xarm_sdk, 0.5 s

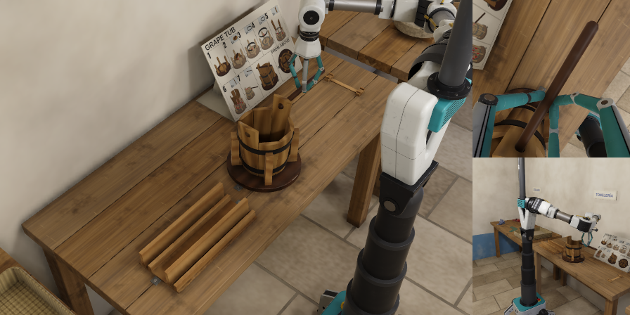R 505 -290 207, 0 0 -100, -100 0 0, 9, tips 0 -17 198, 4 7 195, -4 7 196. Base. Camera -329 1047 1459, 45 -54 -71, -77 -64 0
arm.set_servo_cartesian([505.3, -289.9, 206.8, -179.8, 0.1, -90.0])
arm.set_gripper_position(46)
arm.move_thumb(0.0, -16.8, 198.0)
arm.move_index(4.1, 7.2, 195.4)
arm.move_middle(-3.6, 7.3, 195.8)
base.move(0.0, 0.0, 0.0)

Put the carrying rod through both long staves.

arm.set_servo_cartesian([504.6, -227.6, 205.0, -179.8, 2.3, -90.0])
arm.set_gripper_position(150)
arm.move_thumb(0.0, 14.1, 185.2)
arm.move_index(-21.6, -13.0, 180.5)
arm.move_middle(22.5, -13.6, 180.6)
